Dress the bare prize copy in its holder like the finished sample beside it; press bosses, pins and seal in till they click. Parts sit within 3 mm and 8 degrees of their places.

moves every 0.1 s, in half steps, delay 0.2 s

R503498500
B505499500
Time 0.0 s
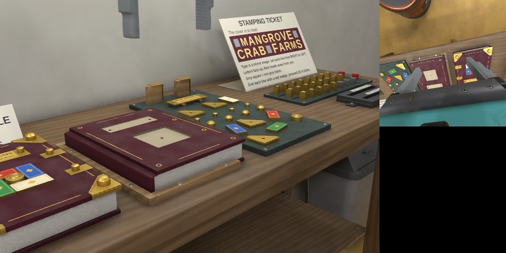C519 R496515387500600500429500430110

B516496500
B532492500
B546489500
B554487500
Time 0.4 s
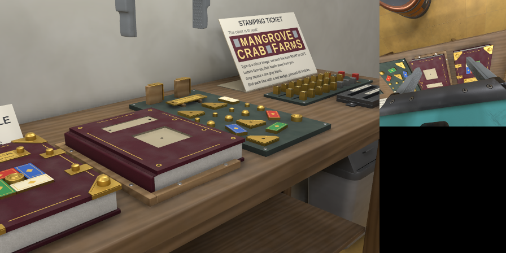C519 R493515392500600500429500430110

B556487500
R506494497 B551488500
B540490500
B525493499
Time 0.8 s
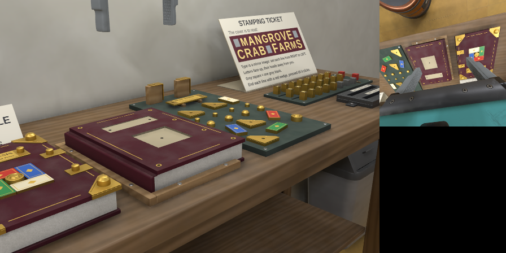C519 R480515413500600500429500430110

hold
hold
hold
hold
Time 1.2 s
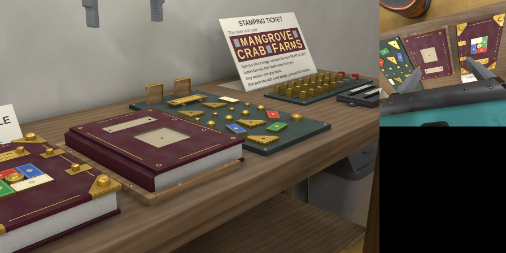C519 R478515418500600500429500430110

hold
hold
hold
R520512508500494500460
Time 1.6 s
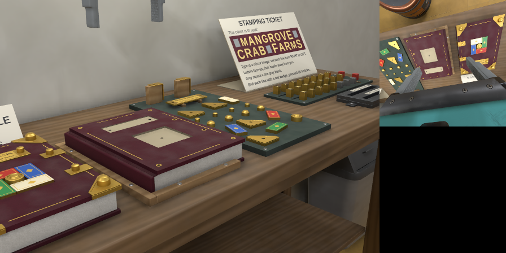C519 R478515418500600500429500430110

R540528520500486500460
R566552536500478500460
R585566546500472500477
R599582554500468500500
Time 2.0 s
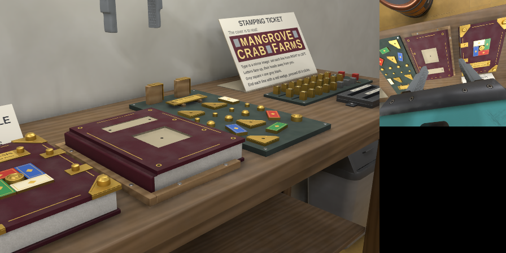C519 R483519421500600500434500425057

R607588560500464500500
R612592563501462502500
R614594562501462502500
R615596562501464502500
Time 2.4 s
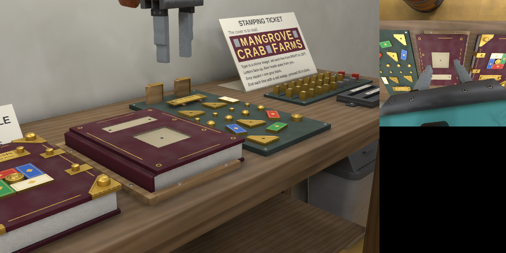C519 R500535431500600500451500413053

R612596561500464500500
R611598561500464500500
R609596560502462499500
R602590555502464499500
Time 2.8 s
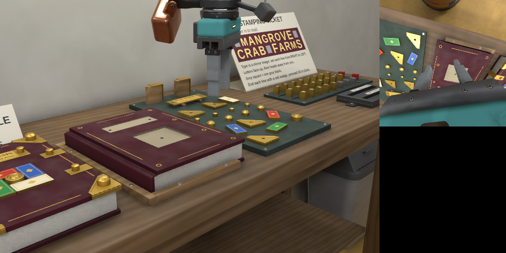C519 R519552442500600499471499404053

R590580548502466500500
R568566536502472500500
R548550526502478500500
R527528514500486500500
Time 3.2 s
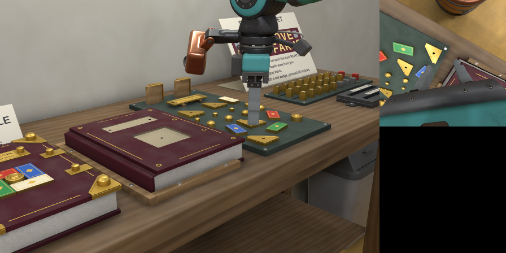C519 R535567451500600500491500400053

hold
hold
hold
hold
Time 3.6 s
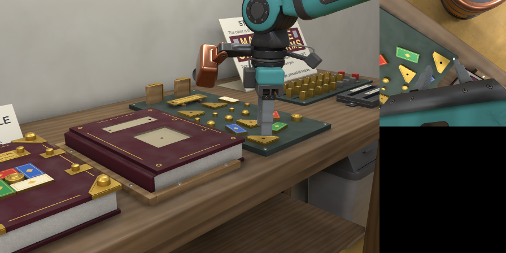C519 R538571453500600500498500400053

hold
hold
R502496498
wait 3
R502514498
R500526498
R500532498
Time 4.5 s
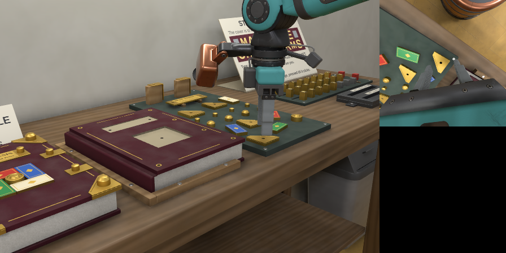C519 R538571452500600500497500400053

R500526498
R502514500
hold
hold
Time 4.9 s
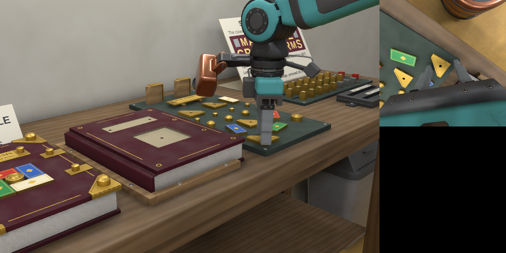C519 R538576452500600500497500400053

R502498498
hold
R502498498502500500484
hold
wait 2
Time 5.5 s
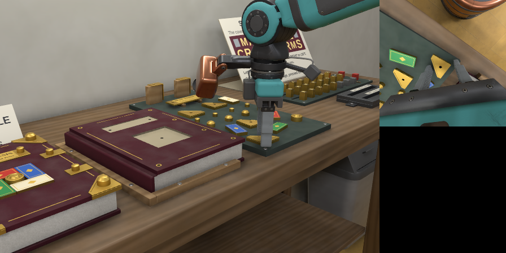C519 R538576452500600500497500400041

R500496500
R500486498500500500496
R500474496
R490458486
R473448471
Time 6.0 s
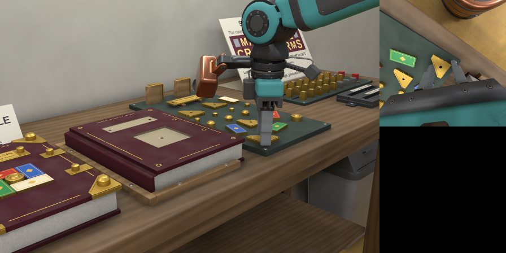C519 R538575452500600500497500400041

R447446447
R424452424
R406460408
R397468399
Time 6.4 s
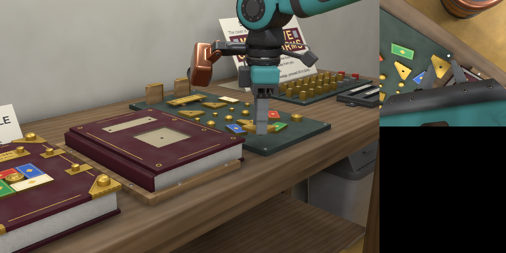C519 R533567447500600501497501400041

R394474394
R394478392
R394484392
R394492394
